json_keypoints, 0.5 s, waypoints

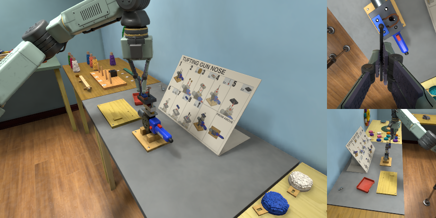R 705 -107 255, 3 1 -100, 83 -55 2, 4. Base. Camera 462 -591 476, 49 72 -49, 83 -56 0
{"arm": {"points": [702.2, -108.4, 375.0, 695.4, -100.7, 254.9, 715.0, -113.6, 255.3]}, "base": [0.0, 0.0, 0.000]}

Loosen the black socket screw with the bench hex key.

{"arm": {"points": [704.5, -111.0, 374.9, 699.9, -104.8, 254.7, 717.5, -114.2, 255.2]}, "base": [0.0, 0.1, 0.000]}
